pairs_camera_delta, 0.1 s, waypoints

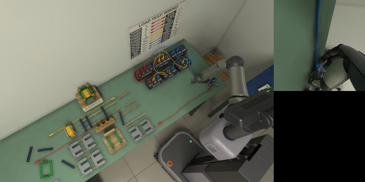R 589 -61 1478, 62 60 50, 52 -79 32, 5, tips 14 24 90, 15 48 92, 5 37 62, -8 33 55. Base. Camera 1329, 1 -40 -92

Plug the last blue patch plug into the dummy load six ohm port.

position x=-1 y=+2 z=+2 rotation rx=-0.5 ry=-0.3 rz=-0.2 grip=-5 thumb thumb_x=+1 thumb_y=+6 thumb_z=-2 index index_x=+1 index_y=-6 index_z=-3 middle middle_x=+0 middle_y=+0 middle_z=-2 ring ring_x=+0 ring_y=+0 ring_z=-1 | base forward=+0 left=+0 turn_left=+0.0
